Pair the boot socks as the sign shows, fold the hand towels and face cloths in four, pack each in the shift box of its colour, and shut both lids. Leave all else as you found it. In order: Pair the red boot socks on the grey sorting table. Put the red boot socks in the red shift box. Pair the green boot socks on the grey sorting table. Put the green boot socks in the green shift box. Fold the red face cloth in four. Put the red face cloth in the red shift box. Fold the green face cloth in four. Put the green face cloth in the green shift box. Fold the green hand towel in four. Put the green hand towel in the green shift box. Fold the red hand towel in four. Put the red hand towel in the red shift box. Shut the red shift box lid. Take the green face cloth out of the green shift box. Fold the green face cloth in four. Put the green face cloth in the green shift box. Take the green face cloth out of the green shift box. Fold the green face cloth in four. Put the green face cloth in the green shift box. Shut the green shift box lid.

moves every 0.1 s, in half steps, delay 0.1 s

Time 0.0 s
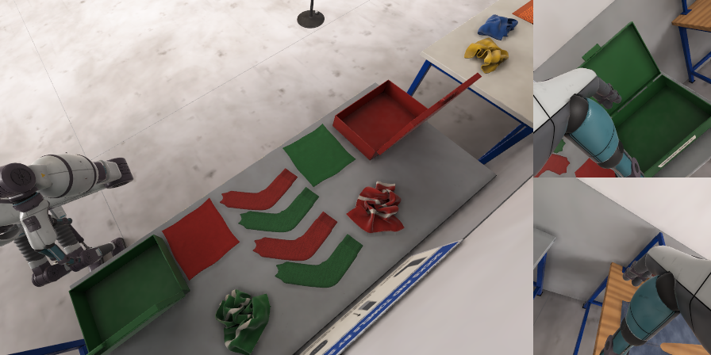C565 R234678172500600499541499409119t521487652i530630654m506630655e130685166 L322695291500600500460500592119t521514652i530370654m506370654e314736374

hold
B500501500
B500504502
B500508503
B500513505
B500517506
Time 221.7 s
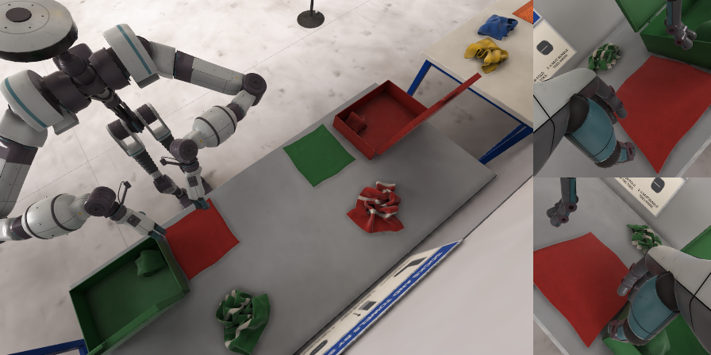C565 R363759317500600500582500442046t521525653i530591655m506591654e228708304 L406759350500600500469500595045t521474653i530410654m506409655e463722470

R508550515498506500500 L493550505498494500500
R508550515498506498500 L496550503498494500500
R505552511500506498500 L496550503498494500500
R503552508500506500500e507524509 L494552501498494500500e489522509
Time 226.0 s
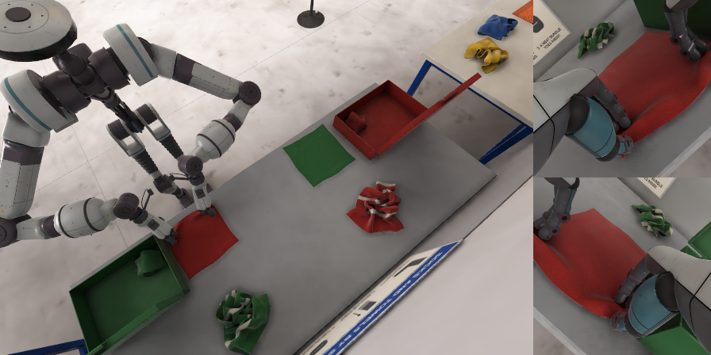C565 R368785318502600498577497436014t521539654i529574655m506574655e232723309 L406785347500600498462502593013t521462653i530431655m506427654e455735472

R503508496t500506500i500491499m500495500 L503506494t500495500i500506500m500505500
R503508494t500506500i500491499m500495500 L503506494t500494500i500506500m500505500
R503508494t500507499i500492499m500494499 L505506495t501493500i500505499m500505500
R503508496t500503499i500498499m500494500 Lt501497499m500505500
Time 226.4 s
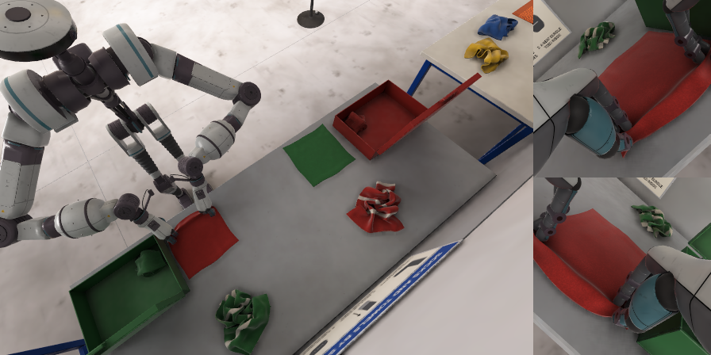C565 R368785318502600498577497436005t521543655i529567656m506569655e233723309 L406785346500600498462502592005t521460654i530436655m506433655e455735471

Rm500494500 L503508496m500506500
R500506498m500496499 Lt501489497i500506498m500502498
Rt501517495i500489497m500496497 L500506498t502476493i499513495m501505496
R500508498t503528490i499481493m501493495 Lt504466488i499520491m501508494
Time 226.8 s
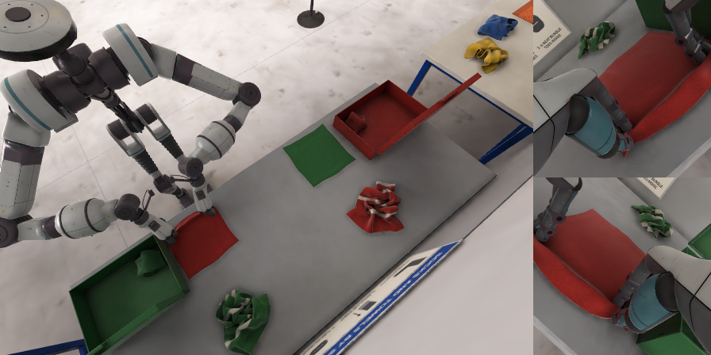C565 R369785317502600498577497436004t521542654i530567655m506566656e233723309 L406785346500600498462502592003t521460654i530437655m506436655e455735471

Rt504537485i499476490m501489494 Lt504464486i498522490m501509496
hold
hold
Lm500507496
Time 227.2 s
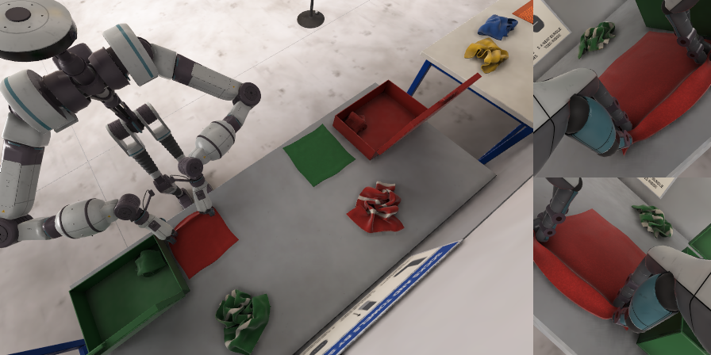C565 R369785317502600498577497436001t521544654i529564655m506566655e233723309 L406785346501600498462502592000t522457654i532437655m506439653e455735471

Lt503465486
Ri499477489 L500504498i496523489m500507496
R501500496502500500500 L502498498
R503492494504500503500 L503490496502500500500
R505482493504502503500 L505480493504500501500
R507474491503502504500 L505474491506500501500t503465486
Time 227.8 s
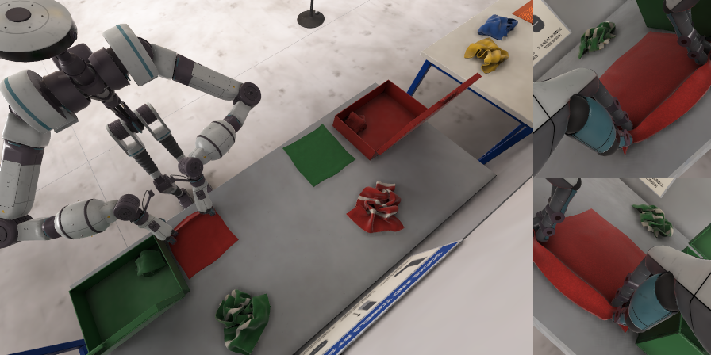C565 R369783317501600499577499436000t522544654i531564655m506566655e234723308 L407784345500600499462501592000t522457654i531437655m506440653e456734470

R508470489505502505500 L506470489506498501500
R508472489505502505500 L508472489506498503500
R508472487503502504500i497478490 L510472487506498503500
R510474485503500504500 L512474485506498503500
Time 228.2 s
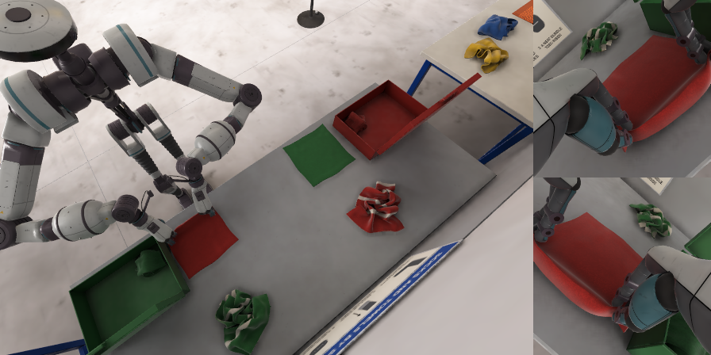C565 R370777315498600503576503435000t522544654i531564655m506566655e237720306 L408777343499600503461497592000t522457654i531437655m506439653e457732465

R512478485503500504500 L510478485506500503500
R510482487503500504500 L510482487506500501500
R507488491i498477489 L505486491
R505490493502502502500 L505490493
